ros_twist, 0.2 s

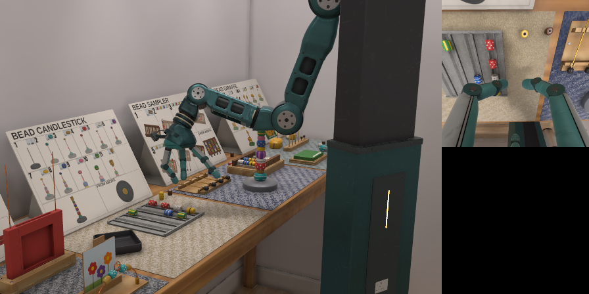R 311 324 90, -5 -5 -100, -2 -100 5, 91, tips 0 -24 152, 20 11 152, -100 58 134. Base. Camera -1124 1095 560, 83 -52 -23, -53 -85 1

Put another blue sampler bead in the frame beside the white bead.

twist: {linear: {x: -0.157, y: 0.163, z: -0.043}, angular: {x: 0.03, y: 0.00, z: 0.04}}
gripper: {position: 0.091}
thumb: {thumb_x: 0.000, thumb_y: 0.000, thumb_z: 0.000}
index: {index_x: 0.000, index_y: 0.000, index_z: 0.000}
middle: {middle_x: 0.000, middle_y: 0.000, middle_z: 0.000}
cmd_vel: {linear: {x: 0.000, y: 0.000}, angular: {z: 0.00}}
